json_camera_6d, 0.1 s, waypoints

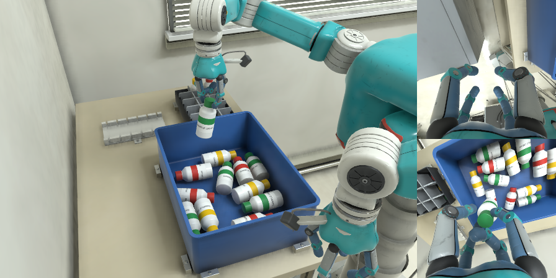R 2 -99 859, 1 80 60, -72 42 -55, 1, tips 0 -31 123, 19 0 127, 0 -17 79, -19 0 127. L 207 200 550, 2 80 60, -72 -40 57, 43, tips 0 28 123, 28 0 123, 0 -28 123, -28 0 123. Base. Camera 693, -1 -80 -60
{"right": {"position": [0.002, -0.099, 0.859], "rotation": [0.695, 0.425, -0.580, -0.719, 0.423, -0.551], "gripper": 0.001, "thumb": [0.000, -0.031, 0.123], "index": [0.019, 0.000, 0.127], "middle": [0.000, -0.017, 0.079], "ring": [-0.019, 0.000, 0.127]}, "left": {"position": [0.207, 0.200, 0.550], "rotation": [-0.694, 0.446, -0.565, -0.719, -0.404, 0.565], "gripper": 0.043, "thumb": [0.000, 0.028, 0.123], "index": [0.028, 0.000, 0.123], "middle": [0.000, -0.028, 0.123], "ring": [-0.028, 0.000, 0.123]}, "base": [0.000, 0.000, 0.000]}

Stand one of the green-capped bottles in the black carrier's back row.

{"right": {"position": [-0.025, -0.164, 0.943], "rotation": [0.408, 0.545, -0.733, -0.913, 0.252, -0.321], "gripper": 0.000, "thumb": [0.000, -0.032, 0.123], "index": [0.011, 0.000, 0.124], "middle": [0.000, -0.017, 0.079], "ring": [-0.011, 0.000, 0.124]}, "left": {"position": [0.207, 0.199, 0.550], "rotation": [-0.697, 0.445, -0.563, -0.717, -0.403, 0.569], "gripper": 0.042, "thumb": [0.000, 0.029, 0.123], "index": [0.028, 0.000, 0.123], "middle": [0.000, -0.028, 0.123], "ring": [-0.028, 0.000, 0.123]}, "base": [0.000, 0.000, -0.001]}
